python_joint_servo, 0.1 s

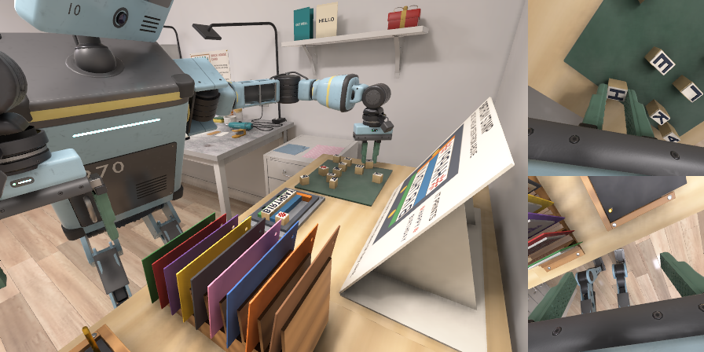R joints 134 43 -85 123 105 -96 82, 406 -158 161, -1 0 -100, 0 -100 0, 110. L joints 87 89 -59 79 91 -86 -61, 404 669 37, -1 -1 -100, -77 -64 1, 23. Torso joints 341. Base. Camera 785 -124 366, -70 59 -41, 67 74 -7
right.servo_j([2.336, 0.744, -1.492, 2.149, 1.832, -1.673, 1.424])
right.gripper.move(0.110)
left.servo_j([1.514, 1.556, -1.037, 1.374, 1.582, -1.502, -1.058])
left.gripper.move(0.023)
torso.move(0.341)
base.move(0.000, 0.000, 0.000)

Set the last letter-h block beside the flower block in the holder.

left.servo_j([1.515, 1.556, -1.036, 1.374, 1.581, -1.504, -1.058])
left.gripper.move(0.017)
